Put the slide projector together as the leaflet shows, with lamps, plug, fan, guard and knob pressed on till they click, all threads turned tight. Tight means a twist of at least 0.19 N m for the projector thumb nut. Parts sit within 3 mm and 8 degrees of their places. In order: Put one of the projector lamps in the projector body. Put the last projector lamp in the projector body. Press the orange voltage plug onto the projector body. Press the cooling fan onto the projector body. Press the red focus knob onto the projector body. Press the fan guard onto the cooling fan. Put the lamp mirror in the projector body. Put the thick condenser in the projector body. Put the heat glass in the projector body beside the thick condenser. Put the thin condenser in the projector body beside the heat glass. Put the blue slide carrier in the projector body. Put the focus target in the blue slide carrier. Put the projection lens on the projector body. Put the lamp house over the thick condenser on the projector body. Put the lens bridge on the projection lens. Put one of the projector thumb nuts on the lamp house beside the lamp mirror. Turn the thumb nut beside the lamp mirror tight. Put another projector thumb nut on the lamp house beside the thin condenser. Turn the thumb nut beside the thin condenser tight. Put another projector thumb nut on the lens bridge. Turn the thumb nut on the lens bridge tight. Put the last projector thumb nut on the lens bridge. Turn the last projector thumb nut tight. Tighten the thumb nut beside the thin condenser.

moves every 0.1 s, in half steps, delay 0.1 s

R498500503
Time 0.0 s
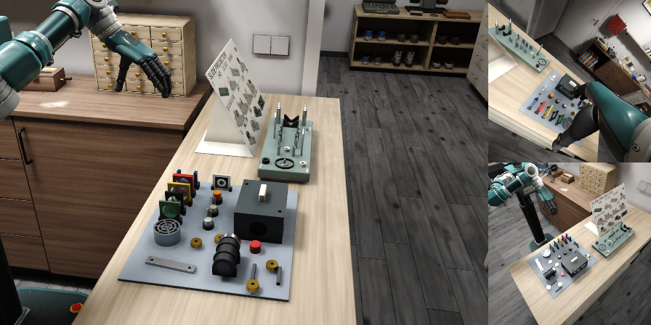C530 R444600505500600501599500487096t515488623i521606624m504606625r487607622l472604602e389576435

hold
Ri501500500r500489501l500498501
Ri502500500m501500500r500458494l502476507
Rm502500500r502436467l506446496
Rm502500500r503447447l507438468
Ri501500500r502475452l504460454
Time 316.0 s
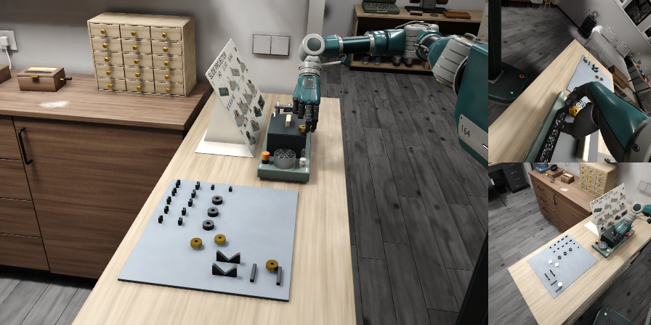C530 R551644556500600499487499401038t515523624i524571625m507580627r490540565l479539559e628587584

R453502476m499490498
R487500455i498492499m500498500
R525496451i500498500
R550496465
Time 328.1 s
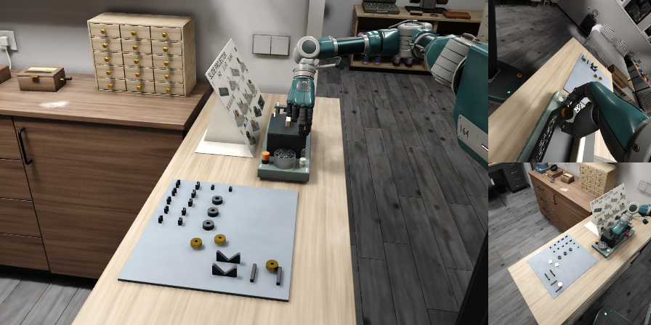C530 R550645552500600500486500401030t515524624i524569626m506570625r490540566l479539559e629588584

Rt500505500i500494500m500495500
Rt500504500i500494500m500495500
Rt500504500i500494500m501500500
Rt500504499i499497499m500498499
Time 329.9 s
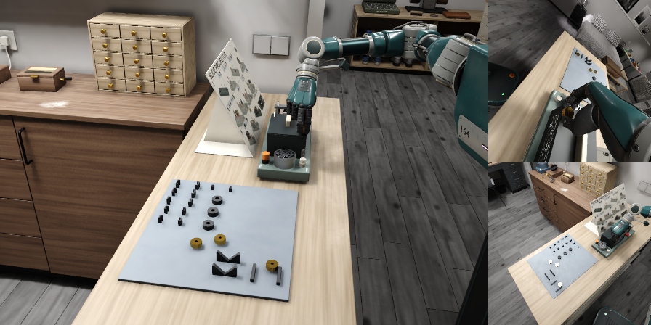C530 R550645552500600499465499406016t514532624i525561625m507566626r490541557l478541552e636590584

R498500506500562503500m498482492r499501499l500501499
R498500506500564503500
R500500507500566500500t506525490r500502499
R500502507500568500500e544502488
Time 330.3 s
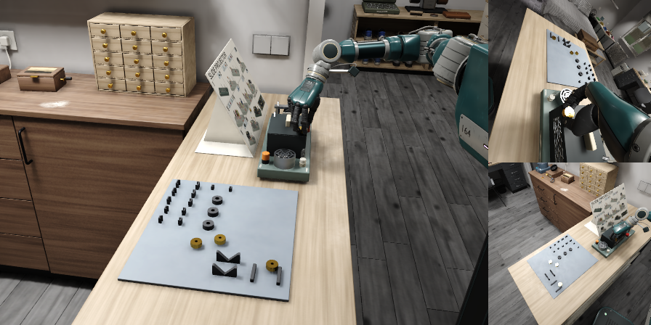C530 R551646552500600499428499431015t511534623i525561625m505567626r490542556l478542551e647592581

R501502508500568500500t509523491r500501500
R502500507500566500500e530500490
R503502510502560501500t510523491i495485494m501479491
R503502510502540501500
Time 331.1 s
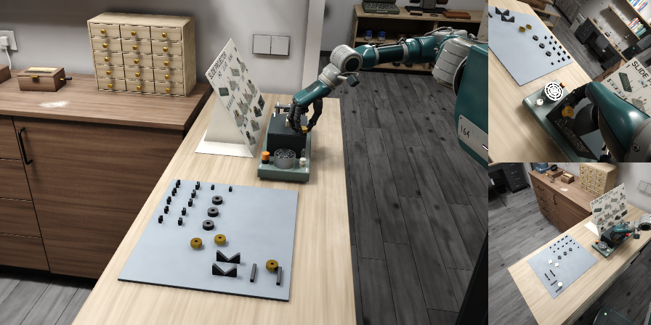C530 R550646552499600499402499481016t511534623i525562626m508567626r490543556l478542551e653591579

Rt510519493i496485495m497483493
R504500505t503508498i498495499m499494498
R502500501t499500500i499501500m500501500
R497498500t499499500i499501500m501501500
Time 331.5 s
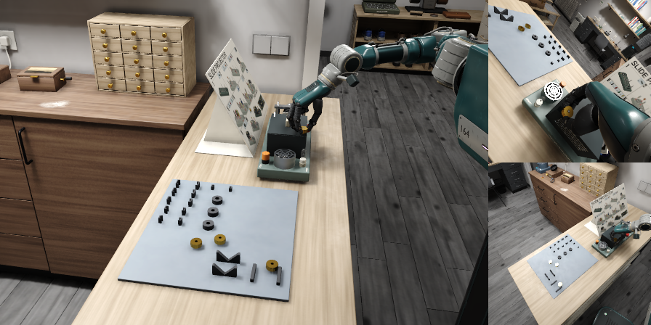C530 R550645552499600499402499482017t512533623i526563626m507567626r490543556l478542551e653591580

R496496499t500498500i499501500m501502500
Rt500498500i499501500m501502500
Rt500495500i499504499m500505500r500499501l500500501
R501498496t502491500i499507498m499505499r500498504l500498504
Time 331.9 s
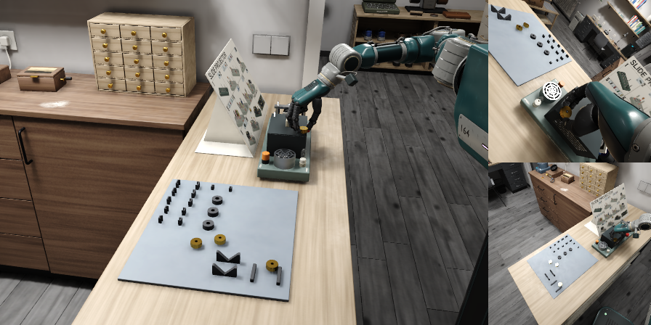C530 R550645553499600500401499483024t511530624i525567626m509571626r490543556l478542551e652591580

Rt503492500i499506499m498502499r500499503l500499503
Rt503495501i499503500m499499500r500498506l500499504
Rm499498500r500500504
R500500497i499499500r500500504l501498504
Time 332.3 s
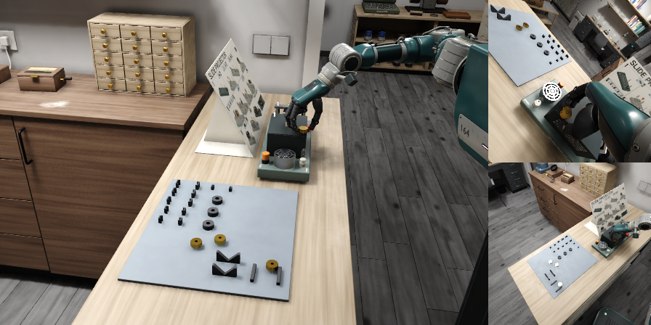C530 R549645553499600500401499483036t514522624i524573625m507573626r490541561l478541555e652591580

R498500496r500500503l501498503
Rr500500502l501499503
R501500496r500500502
Rr500500501l500500502
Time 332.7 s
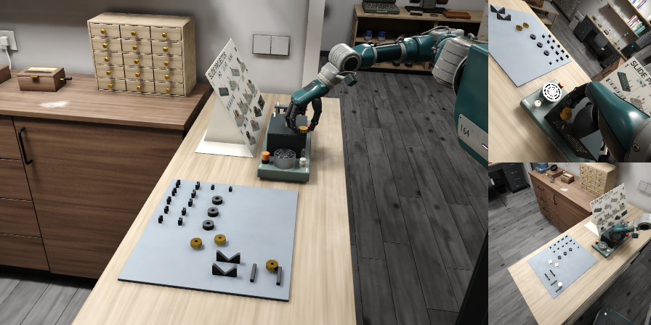C530 R549645552499600500401499483035t514522625i523572625m506572626r490541565l479539559e651591580

Rr500499501
R501498498500486500500t501501500i500499500m500499500r500499501
R501494498500460500500e492502501
R500492500502438501500
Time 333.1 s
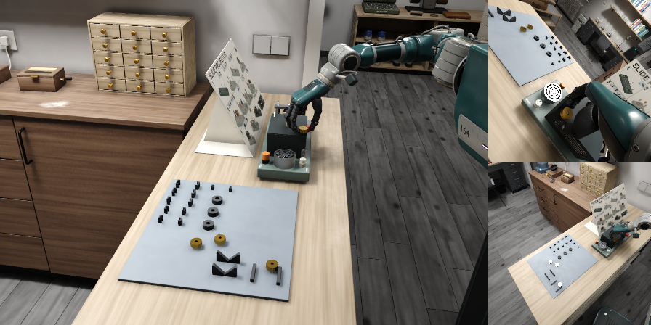C530 R549644552500600499407500464034t515522625i523571625m506571626r490540566l478539560e651591580

R500494500502424501500e471502508
R500496500502418501500
R498498499502416501500
R500500497502418501500e437494513
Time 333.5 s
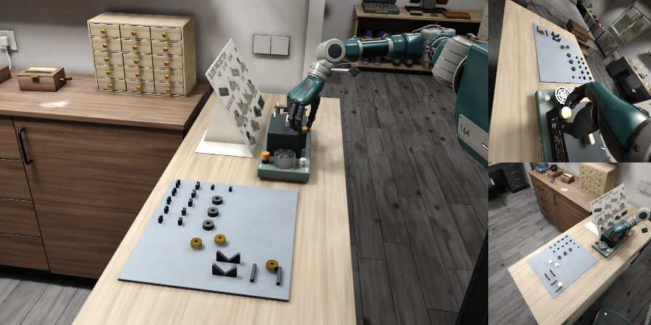C530 R549644553500600500443499418033t515523625i523571625m506571626r490540566l478539560e642590582

R500498497502424501500
R500498497502436501500
R500498497501452498500
R501500498501468498500
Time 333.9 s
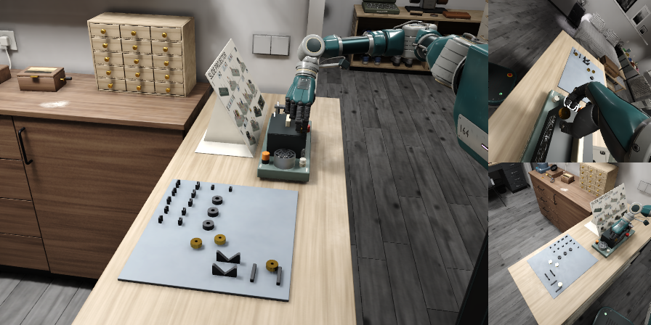C530 R549644552500600499483499402033t515523625i523571625m506571626r490540566l478539560e630587584

hold
hold
R504498498
hold
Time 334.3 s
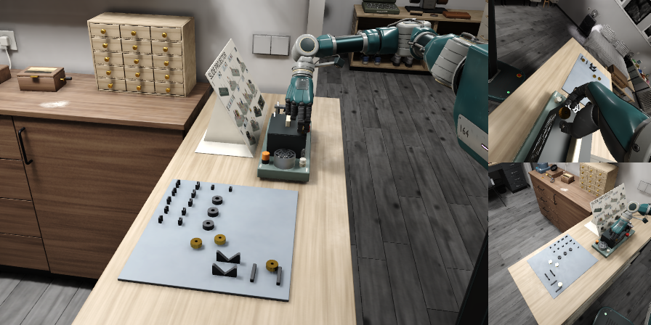C530 R549644552500600500486500401033t515523625i523571625m506571626r490540566l478539560e628587584

hold
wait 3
R504498498
hold
hold
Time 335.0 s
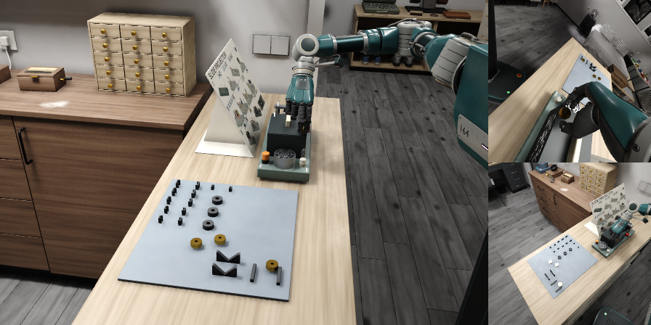C530 R549644553500600500486500401033t515523625i523571625m506571626r490540566l478539560e629587584

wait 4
R506500499
R510500500t500504500i500498500m500497500
Rt500506500i500495500m500494500
hold
Rt500505500i500495500m500499500
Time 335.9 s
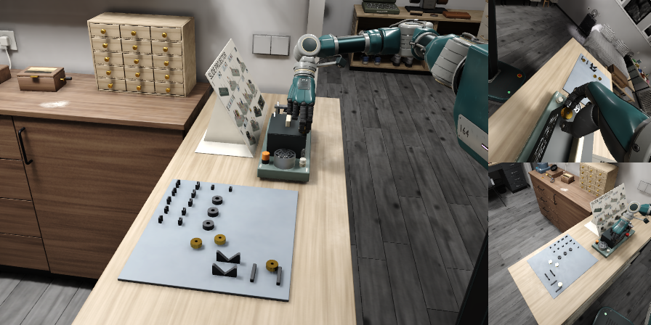C530 R550644553500600500486500401025t515527625i523567625m506568626r490540566l478539560e630587584

Rt500505500i500495500m500500499
Rt500505500i500495500
Rt500505500i500499500
Rt500506498i500497499m500495499l501500499
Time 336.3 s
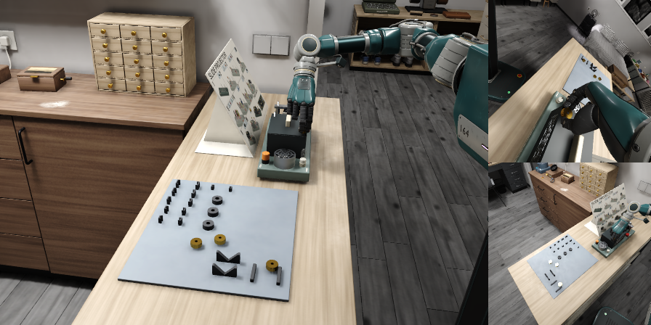C530 R550644553500600500486500401020t515531625i524564626m507569625r490540566l478539560e630587584

Rt501516494i499492497m499490497r500500497l501501498
Rt503526489i498486495m499485495l501500497
Rt503527488i497485495m499485494r500500497
Rt502524490i498487496r500500497l501500497
Rt502520491i498491497m500488495r500500497
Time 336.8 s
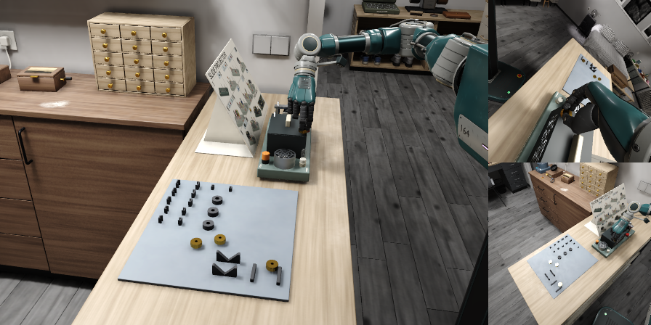C530 R550643553500600500486500401009t516538623i523559624m506565625r490540563l479539557e630587584

Rt502521491l501500498
Rt502522490i498491496m500487494r500500497l500500498
hold
R495508496r500501497l500500498
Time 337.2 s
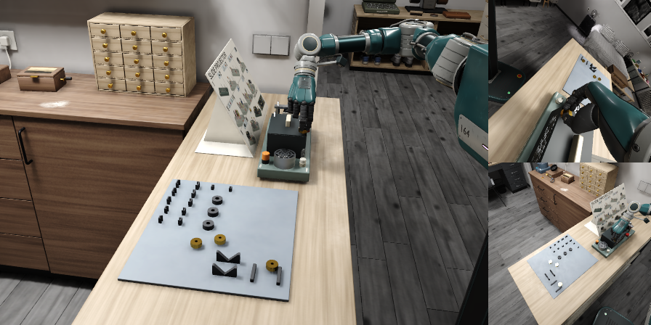C530 R550643553500600499486499401008t516538623i523559624m506565625r490540559l479539554e630587584

R489514494
R489520494l500501498
R491524496500502500500
R491524496500514500500r499501499
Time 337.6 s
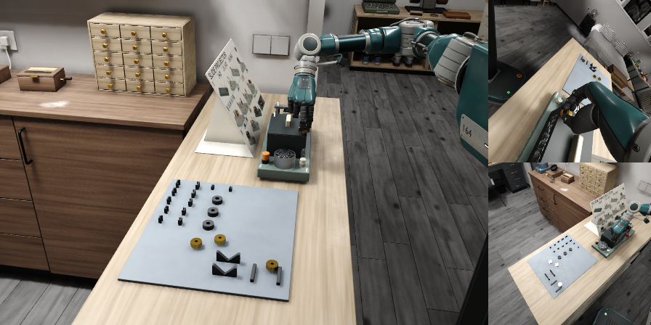C530 R550643552500600500485500401009t516538623i523558624m506565625r490541558l479540552e629586584

R491524496500528500500
R490524497499542502500e541518496
R490524497497552500500r500501499l500501499e548520494
R488524499497560500500e552518492
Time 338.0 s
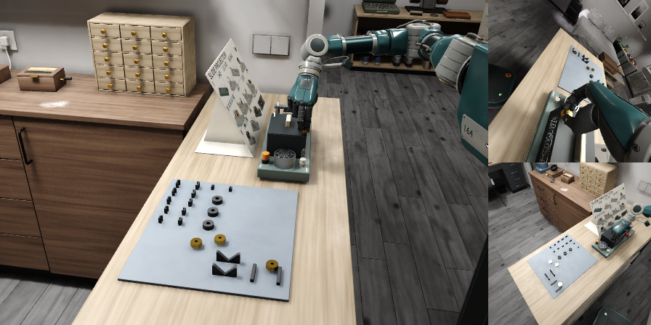C530 R551643552500600500454500411008t512537622i523557623m507564624r490542557l478541551e636589584

R488524499498562499500
R489524501500564500500
R488524503499566502500t508522491i499495498m499490497r500501500
R488524506499568502500e546500490
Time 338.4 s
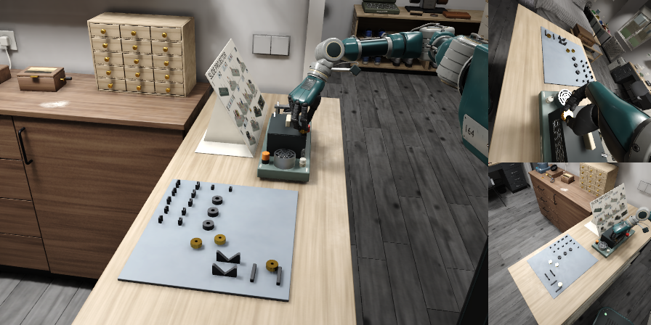C530 R550644551500600500420500441006t505537621i523553622m507564623r490542556l478541551e645590582

R488522506497568500500t511523491i499496499m499489497e537500491
R490522507497564500500e529500492
R490522510497558500500t514519494i499501501m499491499e520504493
R491522511498538499500t515513497i500505502m499494500l500500501
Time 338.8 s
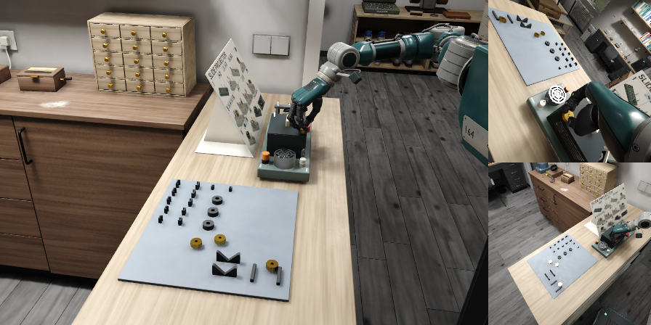C530 R550644550499600500402499478002t500538620i522548621m508563622r490543556l478541551e650590581

Rt515508500i500509503m498497501r500499501
R493520512498506499500t515502502i501512504m499500502r500499502l501499503
Rt514502501m499501502r500499504l501499503
Rt510503500m500501501l501499503
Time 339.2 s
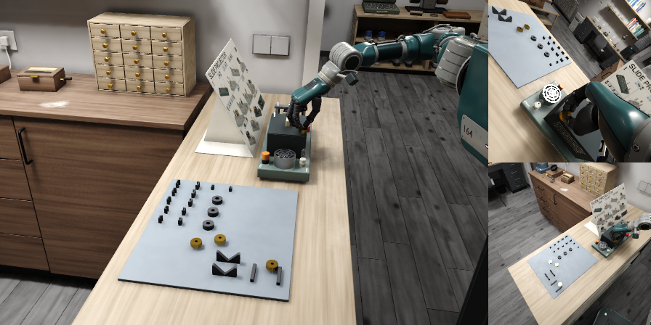C530 R549643552498600500402498482009t507536622i523557624m506563624r490542559l479540554e650590581

R500522500
R500514500t508500501i500505501m500502500r500500502l500500502
R500504500t508492502i500510502m500506501r500498503l500500502
R501502498t508487503i501513502m500508501r500499504
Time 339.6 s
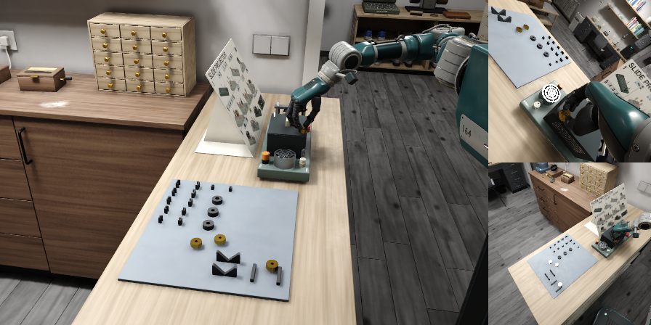C530 R548643553499600500402499482015t510535622i523563625m506566625r490541562l478540556e651590580

Rt506485502i501511501m500507501r500498504l500500502
Rt506485502r500500502
Rt506485502i500502500r500500502l500500502
R502502497500500500500t502495501
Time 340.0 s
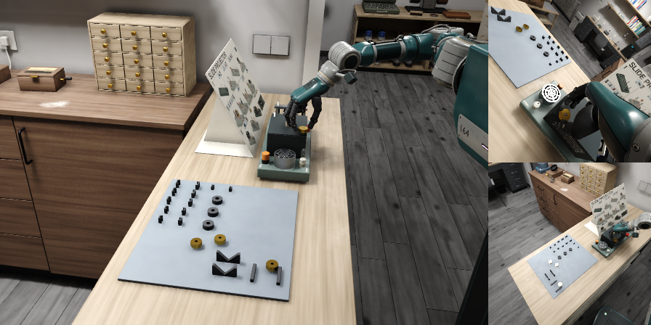C530 R549644552499600500402499483037t517519624i524571625m506572625r490540566l478540558e651590580

Rt499501500
Rl501499501
R500500497t498503500
R498500496t499502500
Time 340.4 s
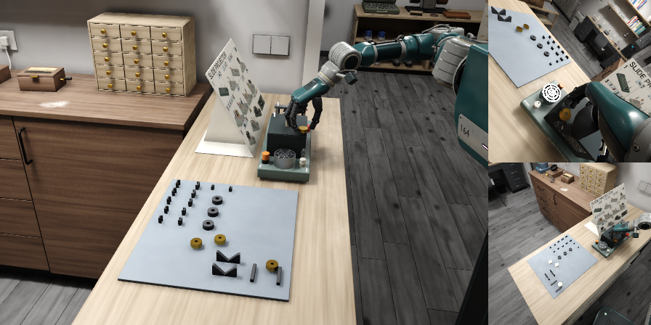C530 R549644552499600500402499483035t515521624i524571625m506572625r490540566l479539559e651590580

R497500498
hold
hold
hold
R502500497500472500500t500501500i500499500m500499500
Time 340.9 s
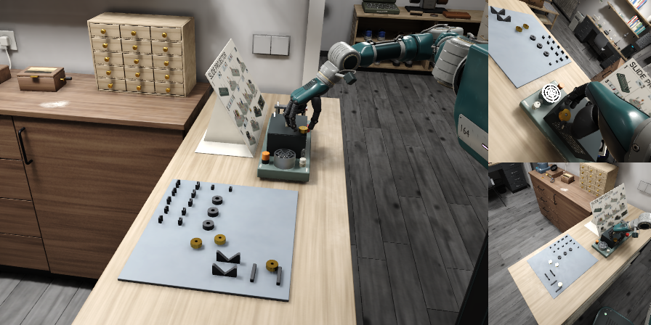C530 R549644552499600500402499483034t515522625i524571625m506572625r490540566l479539559e651590580

R501500498502444501500e490500503
R500500500502426501500
R500498500502420501500e463504509
R498500499502416501500
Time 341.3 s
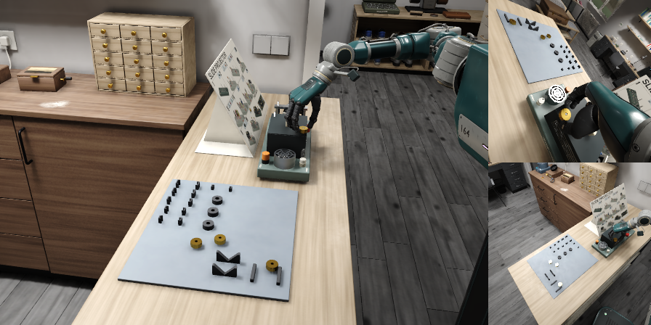C530 R549644552500600500422500438033t515523625i524570625m506571625r490540566l479539559e646589582

R500500497502416501500
R500498497503422500500
R500498497503430500500
R500500497500444500500
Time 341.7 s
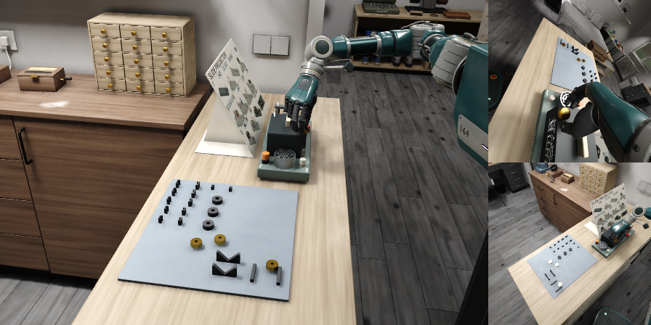C530 R548644552499600500468500405033t515523625i524570625m506571625r490540566l479539559e633587584

R501500498500462500500
R503500500500480500500
hold
hold
